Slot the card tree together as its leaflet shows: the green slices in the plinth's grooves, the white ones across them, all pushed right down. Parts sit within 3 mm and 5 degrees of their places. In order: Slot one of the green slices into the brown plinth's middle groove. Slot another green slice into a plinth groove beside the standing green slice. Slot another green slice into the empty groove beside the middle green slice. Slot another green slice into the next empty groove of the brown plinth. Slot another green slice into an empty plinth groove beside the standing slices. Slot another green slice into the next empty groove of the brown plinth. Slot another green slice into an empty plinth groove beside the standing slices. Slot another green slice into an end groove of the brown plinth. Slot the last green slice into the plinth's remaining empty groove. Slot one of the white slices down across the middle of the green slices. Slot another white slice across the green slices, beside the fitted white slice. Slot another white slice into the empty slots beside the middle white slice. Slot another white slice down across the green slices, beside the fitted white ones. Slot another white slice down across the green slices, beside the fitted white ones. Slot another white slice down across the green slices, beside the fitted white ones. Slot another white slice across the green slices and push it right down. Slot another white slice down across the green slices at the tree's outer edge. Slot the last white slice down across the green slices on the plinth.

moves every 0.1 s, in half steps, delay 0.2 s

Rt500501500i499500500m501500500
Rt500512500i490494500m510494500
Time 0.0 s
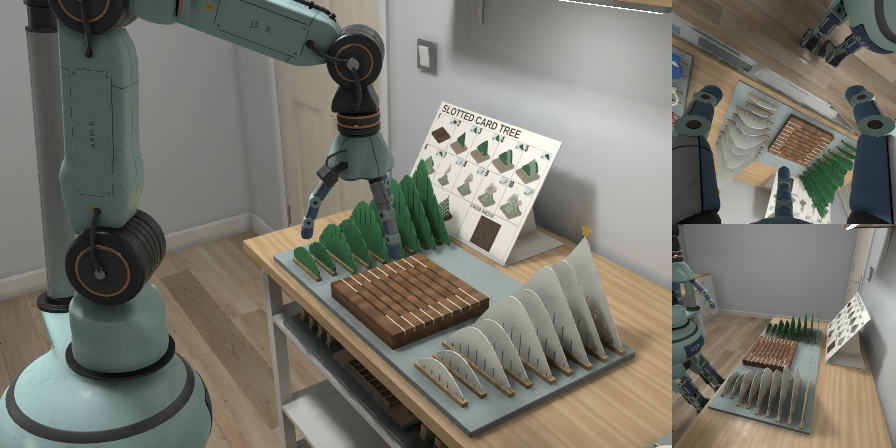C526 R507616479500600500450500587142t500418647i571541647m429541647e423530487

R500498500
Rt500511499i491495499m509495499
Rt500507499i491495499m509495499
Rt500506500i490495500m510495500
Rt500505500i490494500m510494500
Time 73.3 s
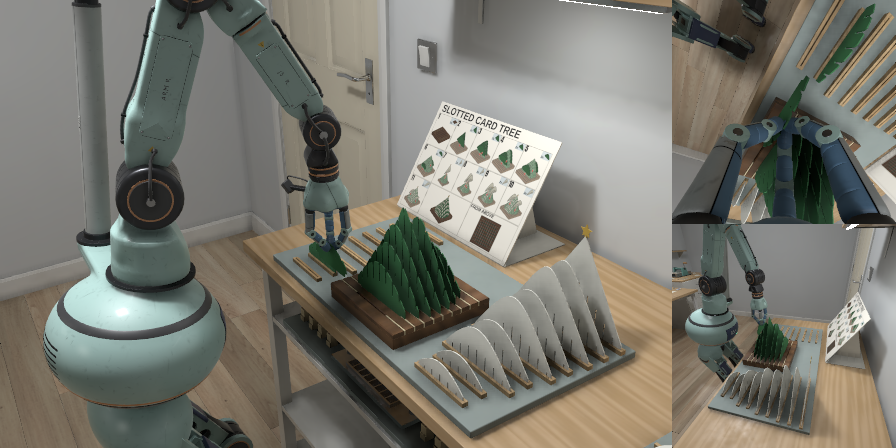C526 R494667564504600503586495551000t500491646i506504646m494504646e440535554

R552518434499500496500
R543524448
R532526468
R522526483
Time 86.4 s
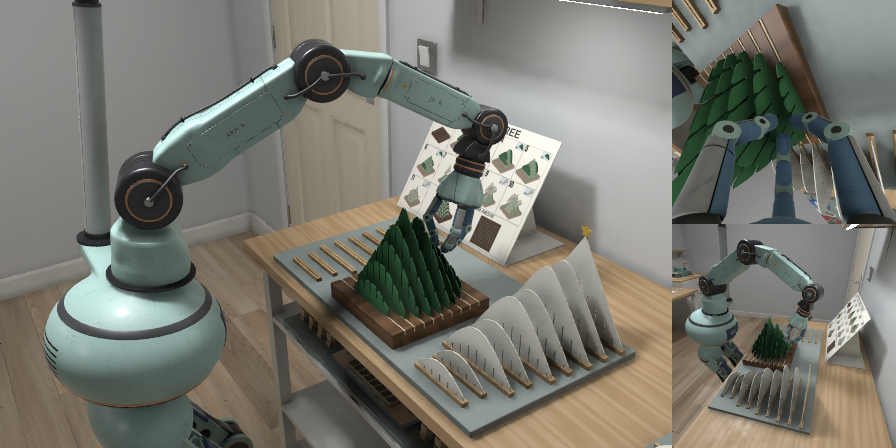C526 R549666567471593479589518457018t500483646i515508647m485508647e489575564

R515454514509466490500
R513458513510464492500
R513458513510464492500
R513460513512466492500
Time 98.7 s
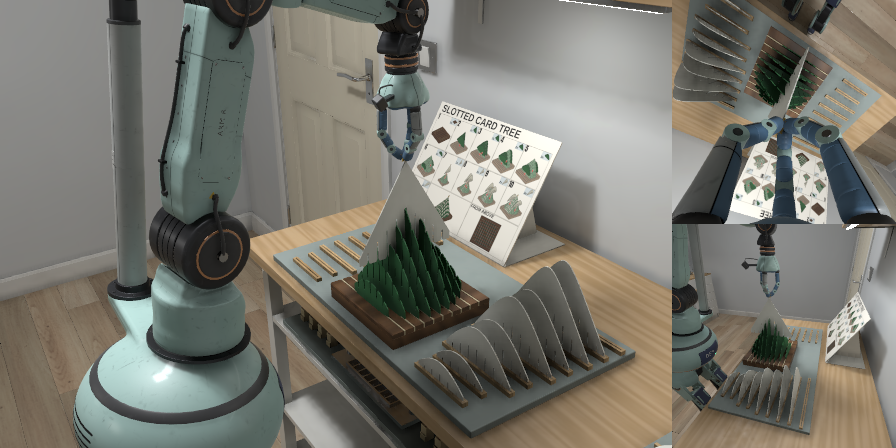C526 R528615556502600497450504587000t500491647i506504646m493504646e463532503

R505516503
R503510503
R503506503
R507504504
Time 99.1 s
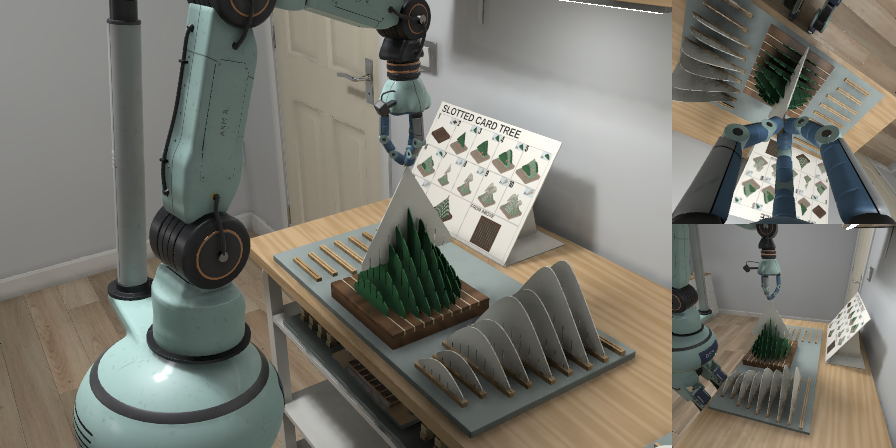C526 R529618556502600497450504587000t500491646i505504646m493504646e464533504

R509504504
R509504504
R500502500
R491502496
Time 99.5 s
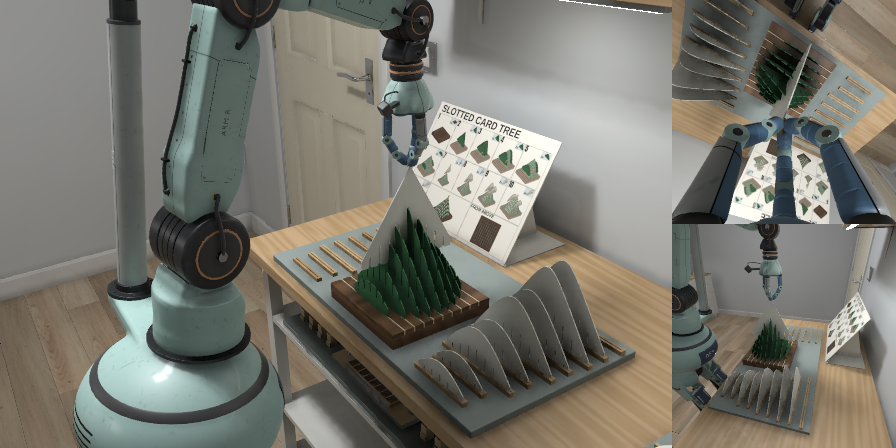C526 R531618557502600497450504587000t500491646i505504646m493504646e466533505

R485502493
R486502491
R488504491
R489504493
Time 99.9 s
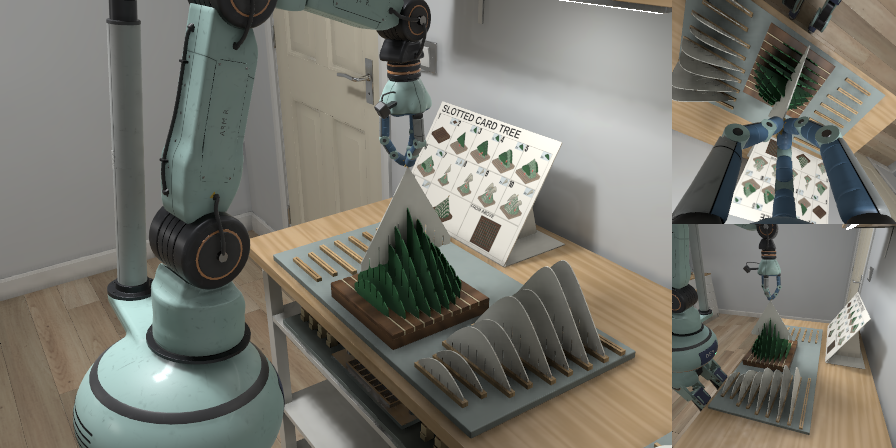C526 R529618556502600497450504587000t500491646i505504646m493504646e464532503

R496506499
R503506503
R509506506
R509508506
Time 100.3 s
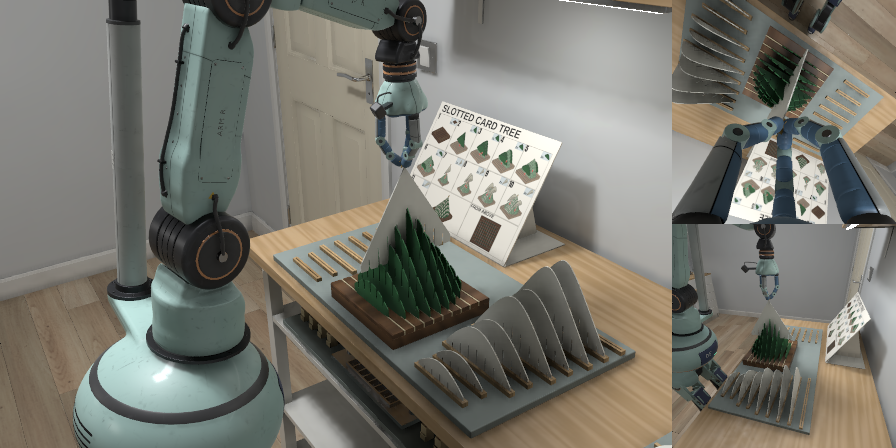C526 R528618555503600497450504587000t500491646i505504646m494504646e463532503

R505508503
R500510500
hold
hold
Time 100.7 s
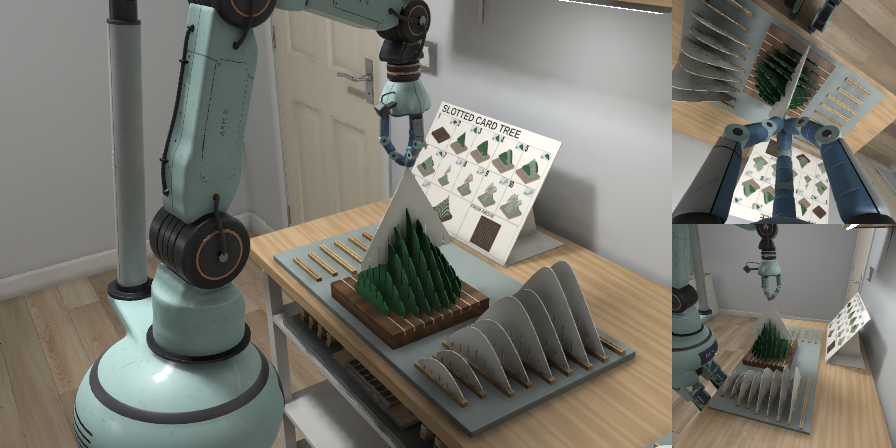C526 R529619556502600497450504587000t500491647i505504645m494504646e464533504

Ri490493494
hold
hold
R500508500
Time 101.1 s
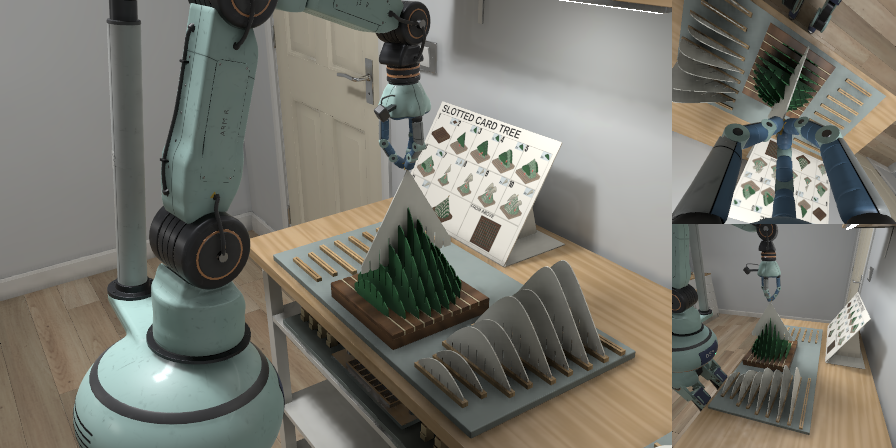C526 R529619556502600497450504587000t500491647i505504646m494504646e464533504

R500518498
R500522498
R500518500
R498512500
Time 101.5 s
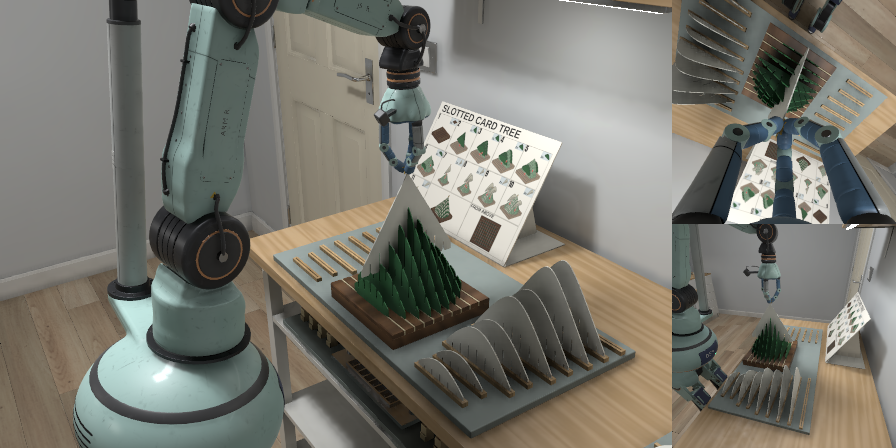C526 R529623556502600497450504587000t500491647i505504646m494504646e465533504

hold
R501508502
hold
R502506500
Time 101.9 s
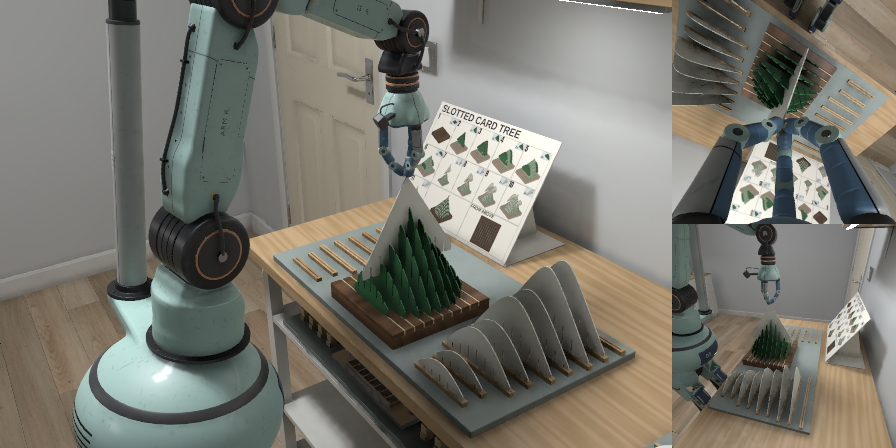C526 R529623556502600497450504587000t500491646i505504646m494504645e465533504

R500498500
R500490500
R500490500
hold
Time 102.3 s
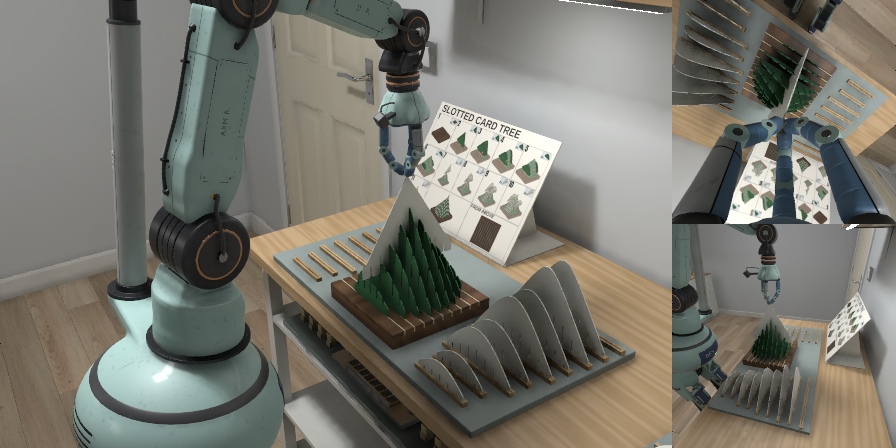C526 R529622556502600497450504587000t500491647i505504646m494504646e465533504

hold
R500500500498502501500
hold
R500500500500500500500
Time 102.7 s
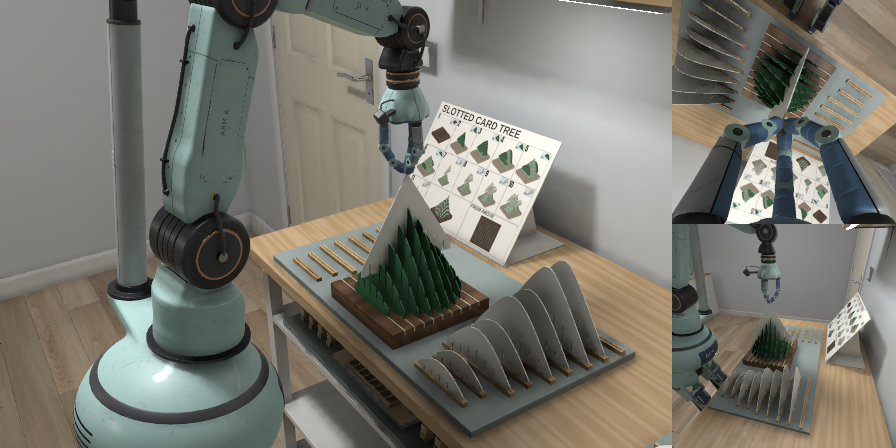C526 R529621556502600496451504587000t500491647i505504646m494504646e465533504

hold
hold
R500502500
R500506500
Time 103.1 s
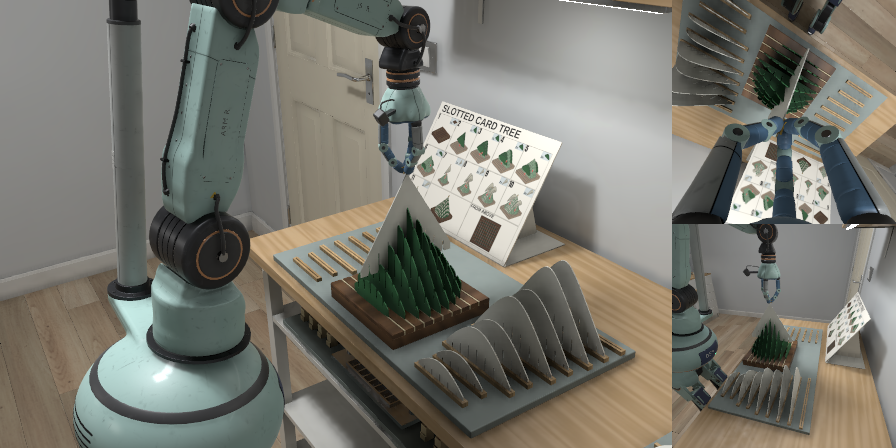C526 R529621556502600496451504587000t500491647i505504646m494504646e465533504

R500512500
R500516500
hold
R500504500
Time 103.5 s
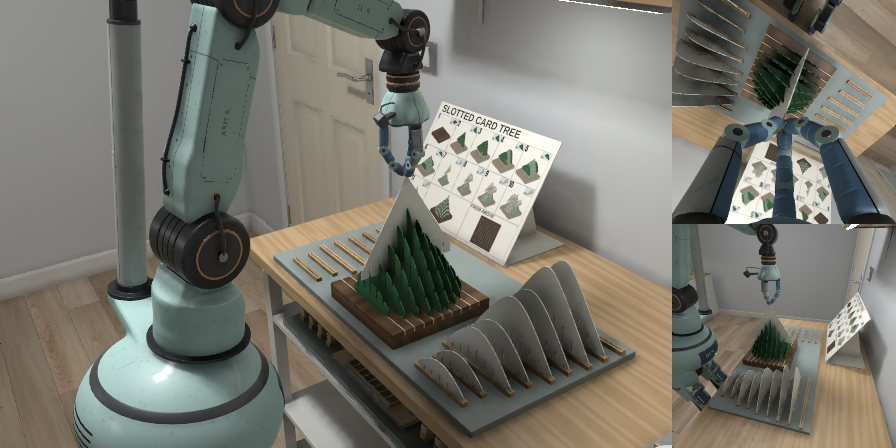C526 R529624556502600496451504587000t500491647i505504646m494504646e465533505

hold
hold
R500518500
R500536502500498500500
R500544502
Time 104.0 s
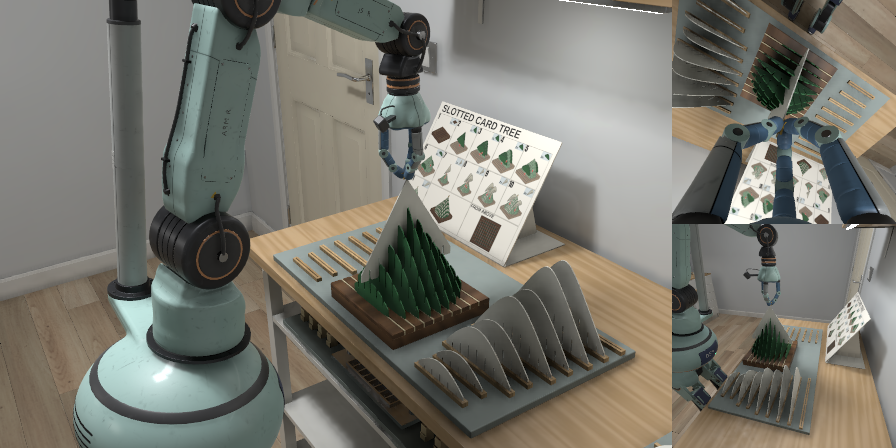C526 R529625556502600496451504587000t500491647i505504646m494504646e466533505

R500544500
R500540500
R500536500
R500522500
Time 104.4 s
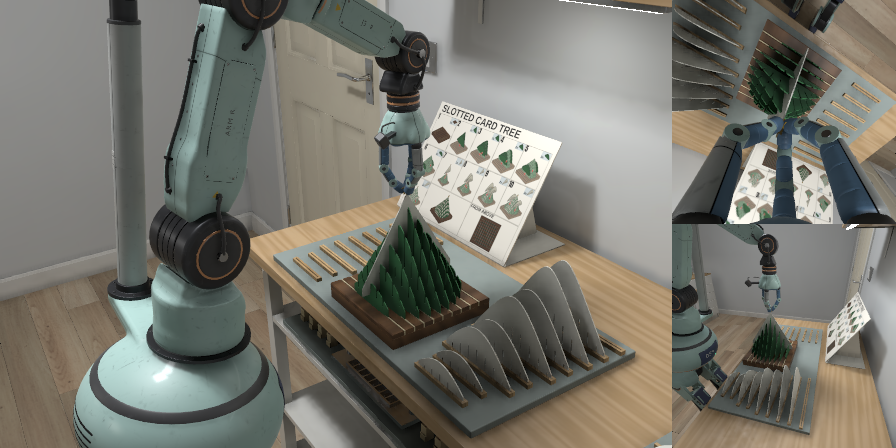C526 R529634556502600496450504586000t500491647i505504646m494504646e469535508

hold
hold
hold
R500504500498500500500t500505498i495497497m505497497
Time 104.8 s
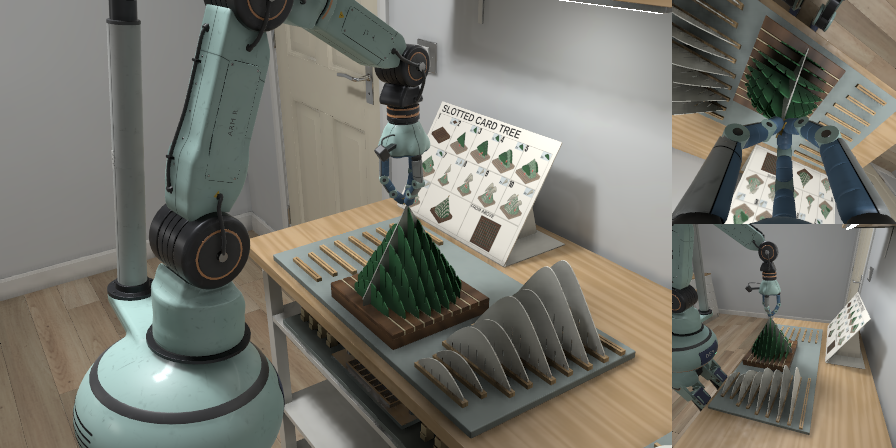C526 R529638556502600496450504586000t500491646i505504646m494504646e469535508

Rt500499500i499500500m501500500
R500504500500500500500t500498500i502501500m498501500
Rt500496500i504502500m496502500
Rt500495500i506503500m496502500
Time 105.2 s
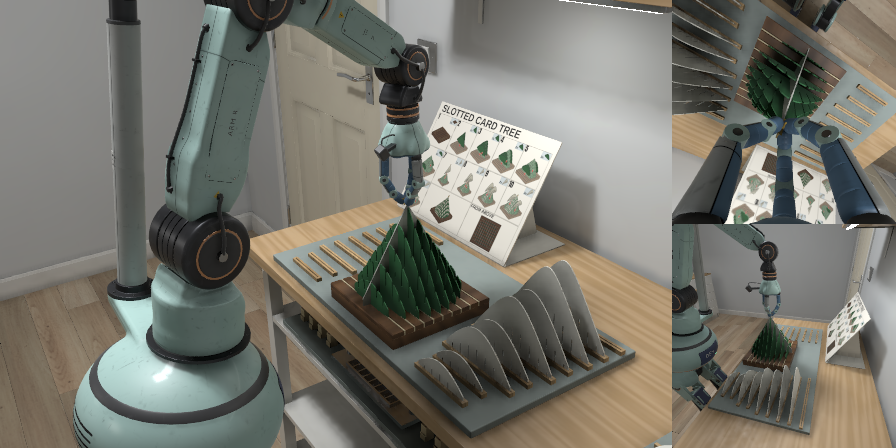C526 R529638556502600495450505586002t500490647i506505646m493505646e469535508

Rt500495499m496502500
Rt500498500i505502501m497501501
hold
Rm498500500
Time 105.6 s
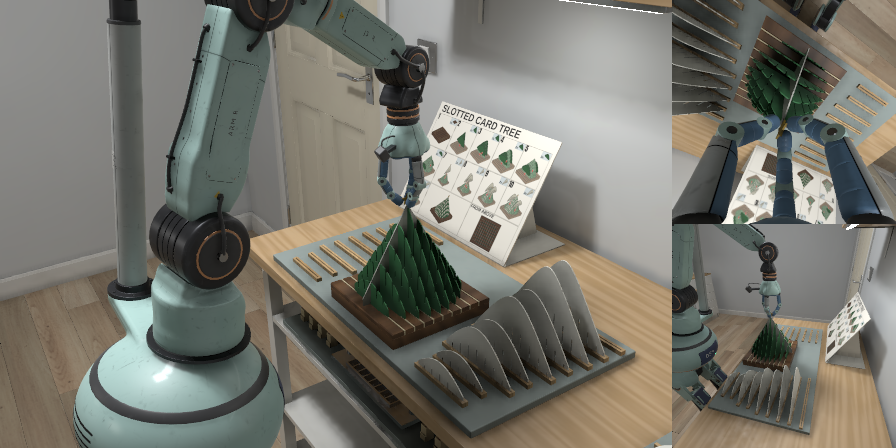C526 R529638556502600496450505586012t500484646i511508646m489507646e470535508

Ri501500500m499500500
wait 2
R500494500
R500484500
R500474500
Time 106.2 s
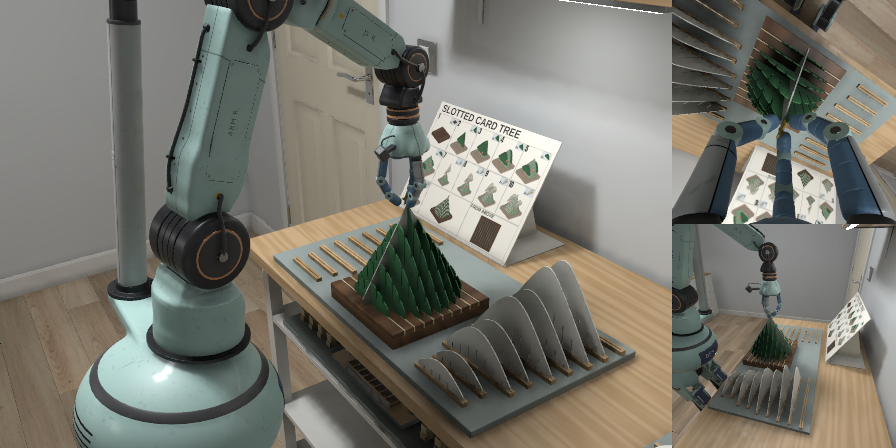C526 R529638556502600496450505586015t500485647i513508647m487507646e469535508

R500470500
R509460496500506500500t500498500i502501500m498502500
R522444487500518500500
R538440478500530500500t500498500
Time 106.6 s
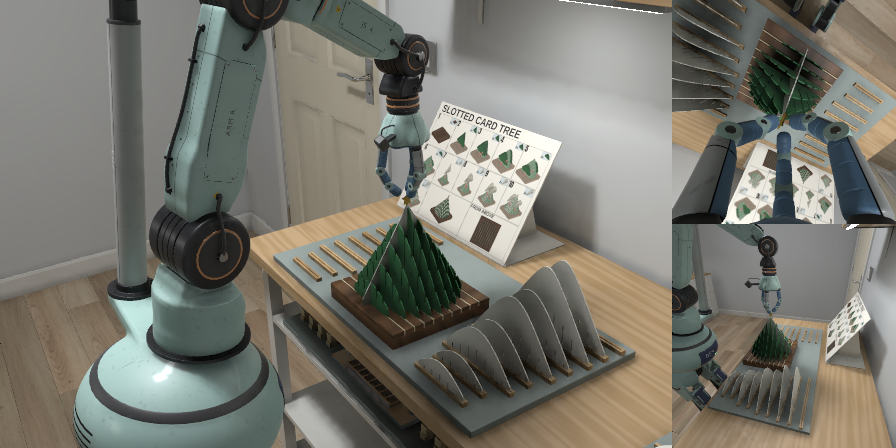C526 R529631556502600496451505587015t500485647i514508647m487507646e467534506

R552450469502536500500
R561466465502538500500
R562478463500538500500
R558490462500536500500
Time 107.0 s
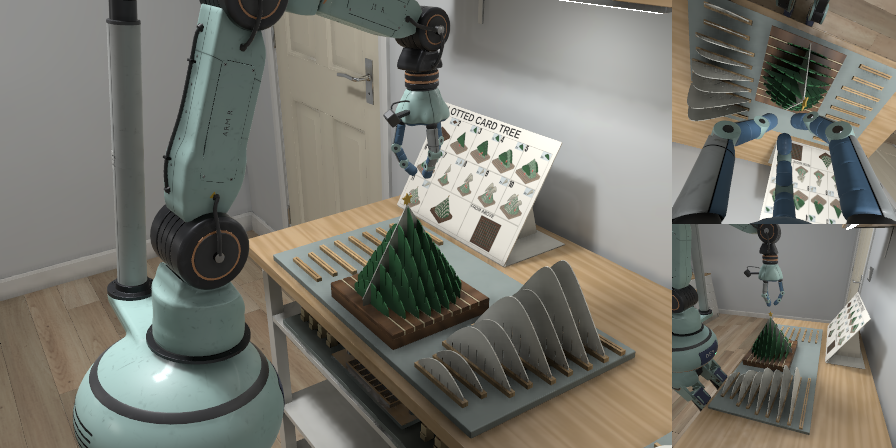C526 R540620549501600497475503597019t500483647i515509647m485509646e469534505

R554500461500536500500
R554508463500538500500
R553514465500538498500
R551518467500538498500
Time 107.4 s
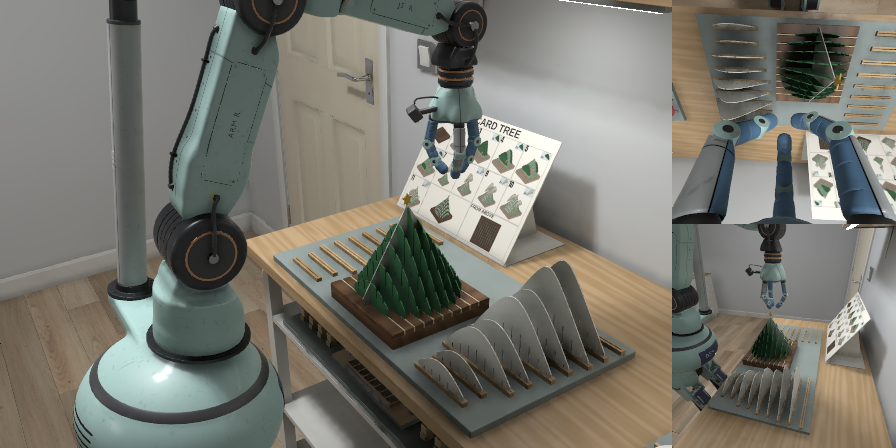C526 R552619541499600497503503600019t500483647i515509647m485509646e476537506

R548522468500538498500
R546526470500536498500
R548528470502536499500
R548530472502538500500
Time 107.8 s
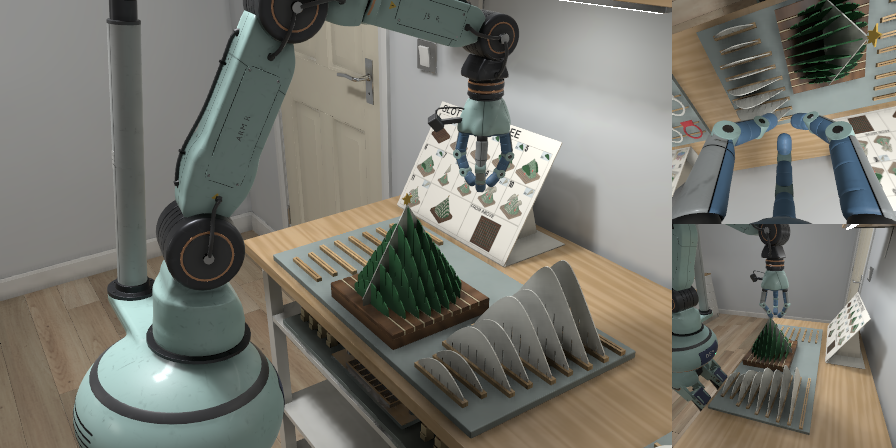C526 R563624534499600498531502595019t500483647i515509647m485509646e484540507

R548532472500538500500
R549538474500538498500
R549540474500538498500
R551542475500536498500
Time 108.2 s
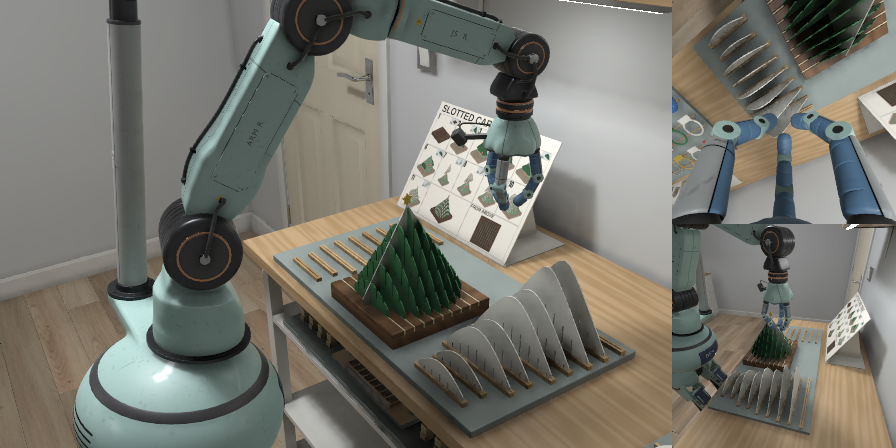C526 R573631528499600499557501582019t500483647i515509647m485509646e493545506

R551548475500536498500
R548554478500536498500
R541556481500532498500
R532552487500524498500
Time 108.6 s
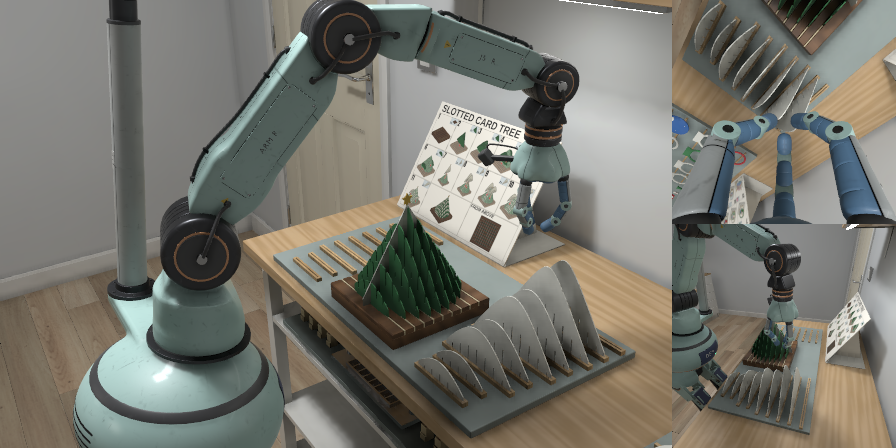C526 R584641523499600500578501563019t500483647i515509647m485509646e504553506

R520544492500518498500
R509530496500512498500
R502514499
hold
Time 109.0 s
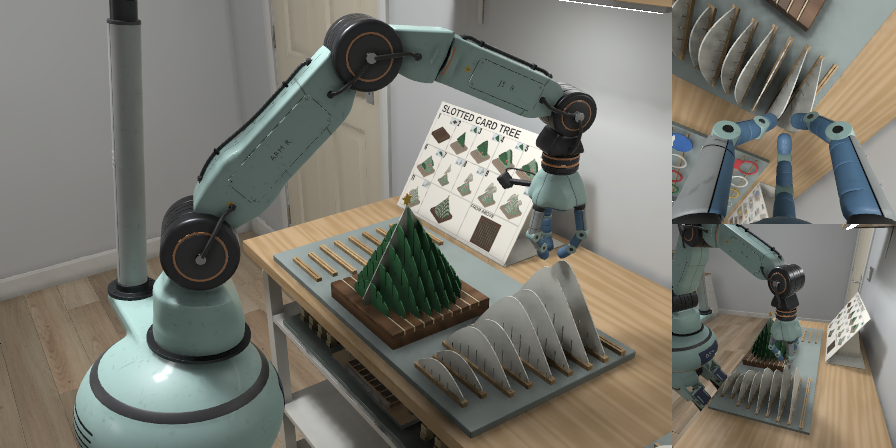C526 R589651520500600500586500551019t500483647i515509647m485509646e509558506

hold
R498514500
R496530499t500505500i495497500m504497500
R496534499498500500500
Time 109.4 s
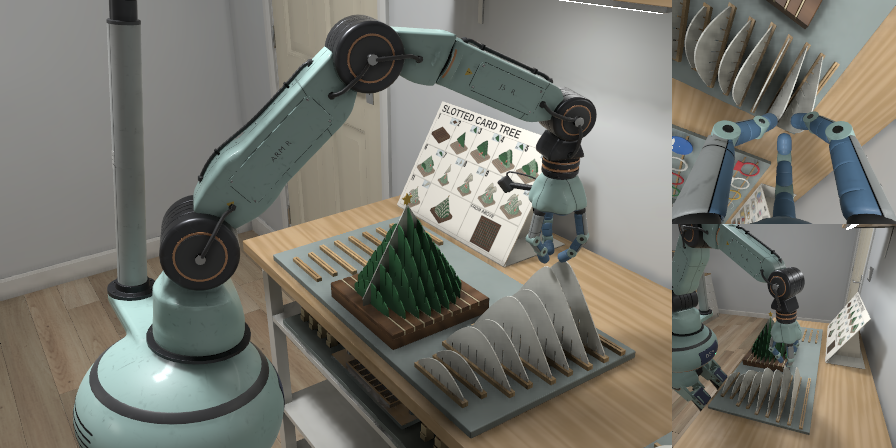C526 R589653520500600500586499551019t500483647i515509647m485509646e510558506

R498528500t500505500
R500516500t500506500i495497500m504497500
Rt500505500i495497500m504498500
Rt500505500i495497500m504498500
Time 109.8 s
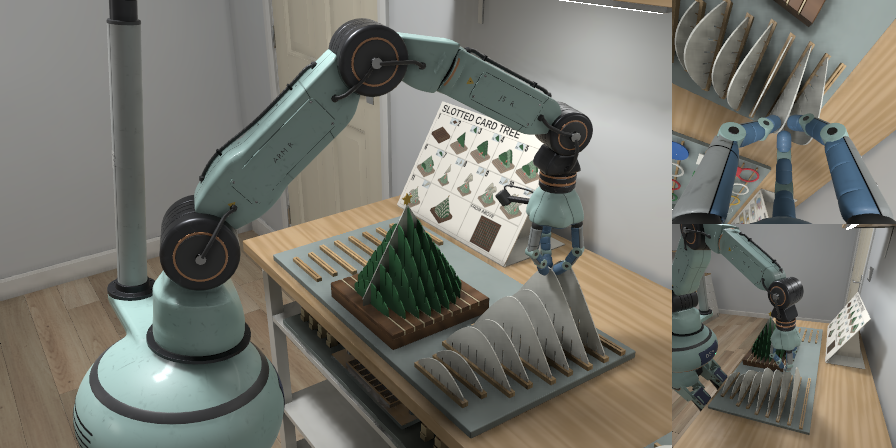C526 R589658520501600500586500551008t500488647i510506647m489506646e511560506

Rt500500499i494496499m500500499
Rt500504498i496496497m503497498
R500498500t500508495i493494494m507495495
R498484500500498500500t500511495i490493492m511493494
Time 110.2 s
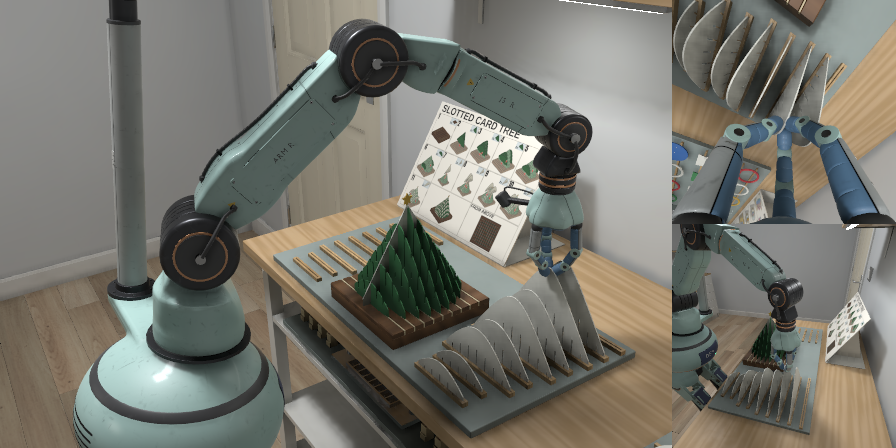C526 R589658520501600500586500551003t500489647i506505648m491505646e511560506

R498462500500496500500m510494494
R491438504500484500500
R484420509500472500500
R472416514500466502500
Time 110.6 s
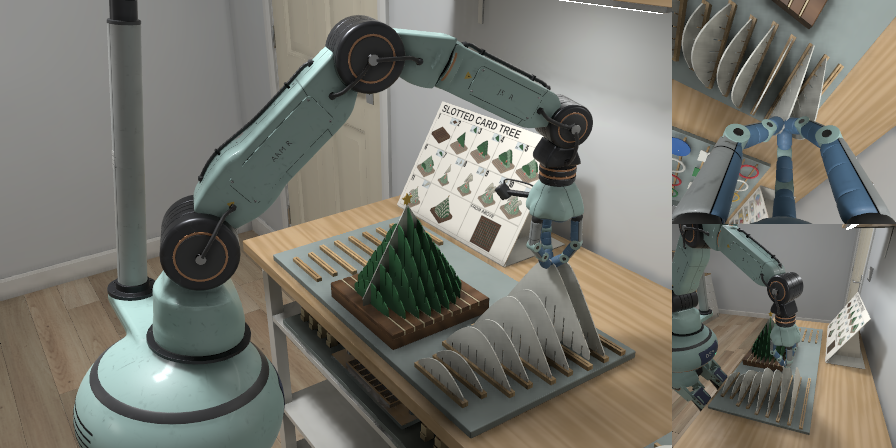C526 R588651520501600500583500555000t500491647i506505646m493505645e508557506

R465422519500464502500
R460430522500462502500
R458438521500462502500
R458444521498462501500
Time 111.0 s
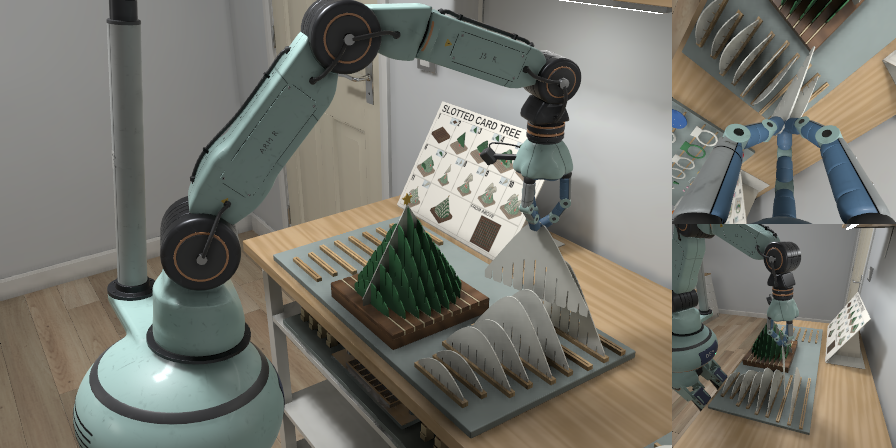C526 R581633524500600499565500576000t500491647i506505646m493505645e499549506

R458448521498462501500
R458448521500462502500
R458448523500462502500
R458450523500462502500
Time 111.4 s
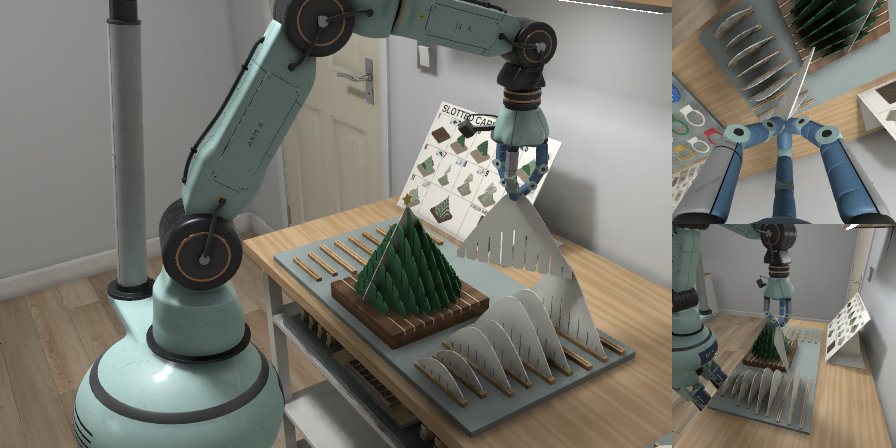C526 R571622529500600498541502591000t500491647i506505646m493505645e490543506

R458452523500462500500
R456454521498464500500
R453456524498464501500
R451458526500462502500
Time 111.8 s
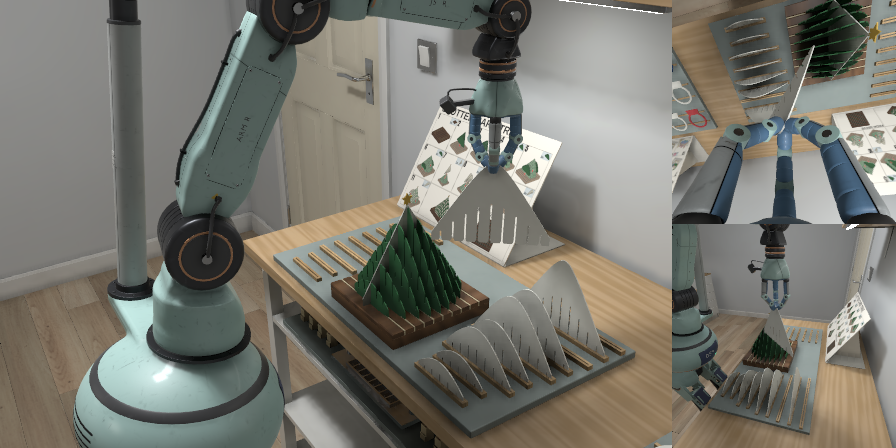C526 R562611534501600497513503599000t500491647i506505646m493505645e481538505

R449460527500462500500
R444466530500462500500
R437474535498462501500
R434488538498464501500
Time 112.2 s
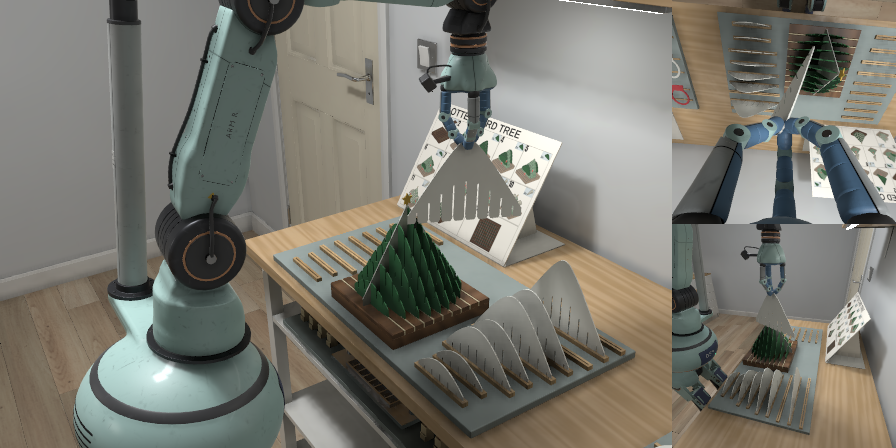C526 R550602540502600497484503599000t500491647i506505646m493505645e471535504

R431502540500464502500
R439518535500470500500
R452530528500476500500
R469536518500482502500
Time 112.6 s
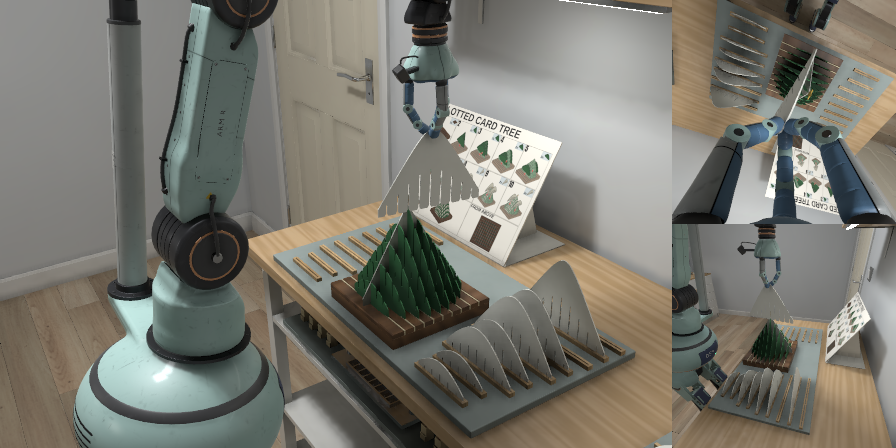C526 R536602548503600496459505591000t500491647i505505646m494505645e463532502

R484534509500488500500
R495520503502494500500
hold
R500500500
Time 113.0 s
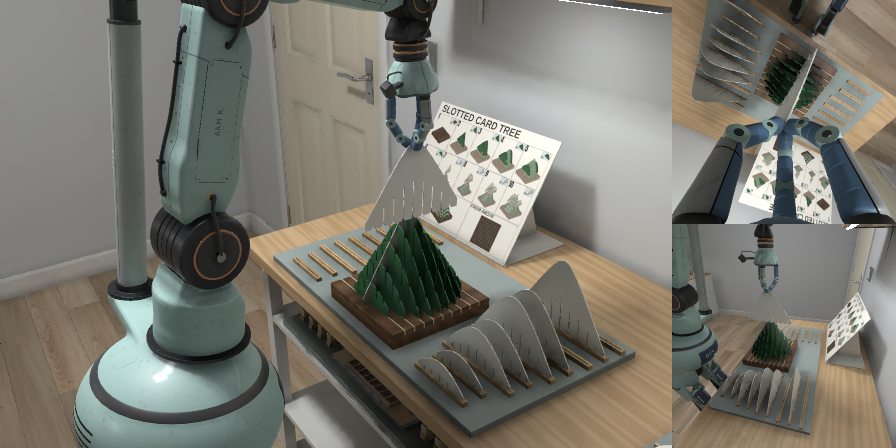C526 R532609551503600496450505586000t500491647i505505646m494505645e462532501

hold
R500502500
R504508499500498500500
R507514496
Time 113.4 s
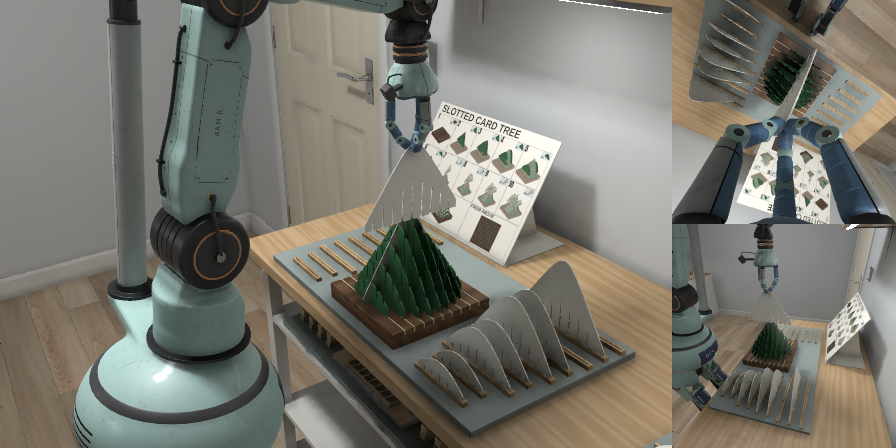C526 R532609551503600497450504587000t500491647i505505646m494505645e462532501

R505518497
R502524499
R500544502
R497566503
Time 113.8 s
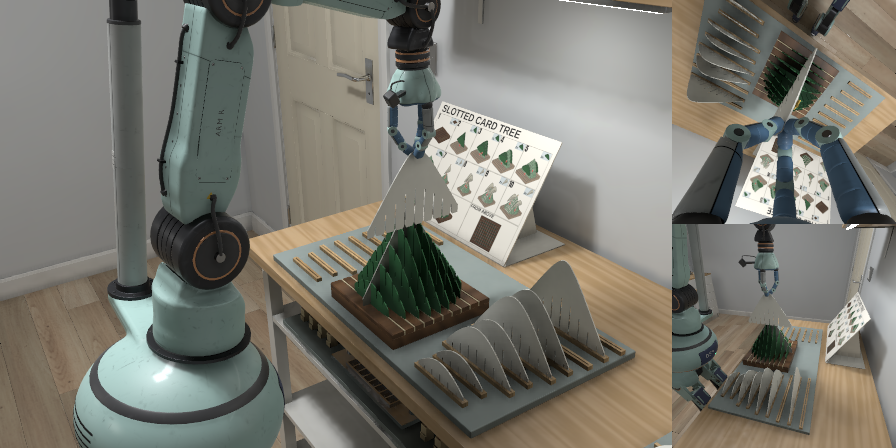C526 R533613550503600497449504586000t500491647i505505646m494505645e463532502

R497576503
R497572503
R498554501
R498532500
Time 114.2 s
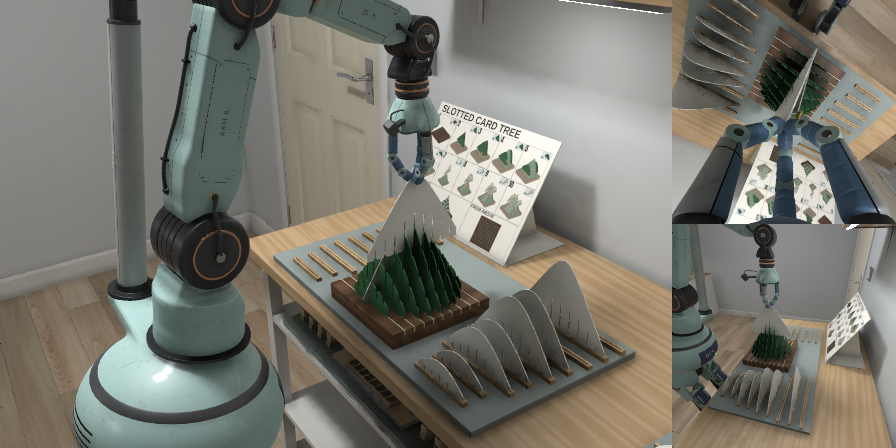C526 R532629551503600496449504586000t500491647i505505646m494505645e467533505

R500514500
hold
hold
hold
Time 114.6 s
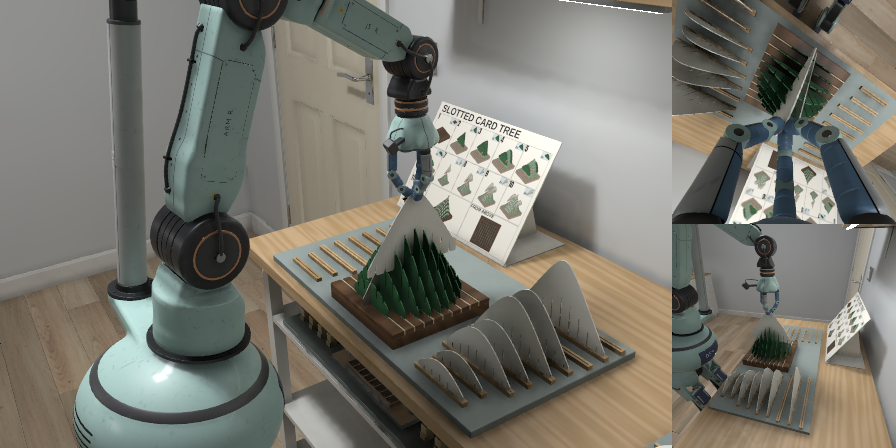C526 R532633551503600496449504586000t500491647i505505646m494505645e468534506

R498504501500500498500
R495512503
R496526501509498504500
R500538498518498510500
R503536497517500508500
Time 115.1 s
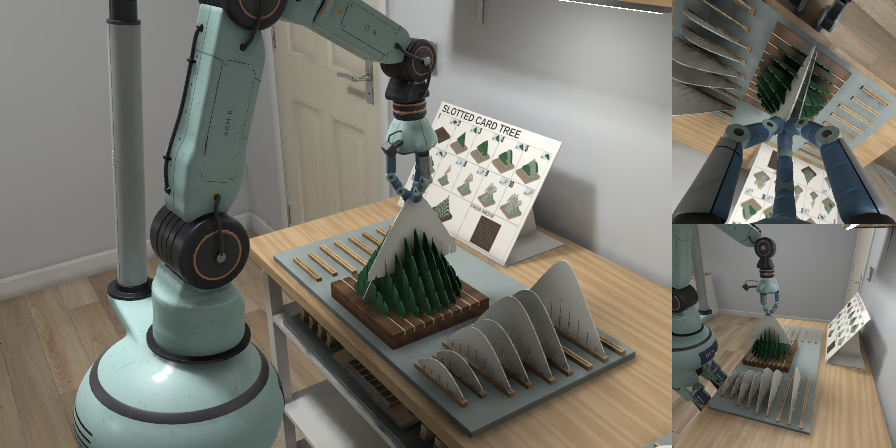C526 R531636551502600499449502586000t500491647i505505646m494505645e468534506

R503528497511502505500t500507497i494495496m505496497
R500514500t500502499i498498499m502498499
Rt500499500i501500500m499500500
Rt500497500i503501500m497501500
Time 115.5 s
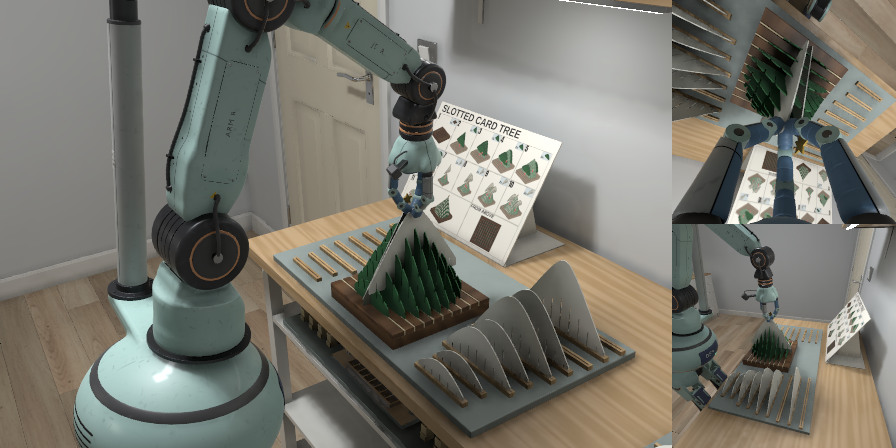C526 R532642551498600508449492586000t500491647i505505646m494505645e471535506

Rt500495500i504502500m496502500
Rt500494499i505502500m496502500
Rt500496499i505502500m496501501
Rm497501501
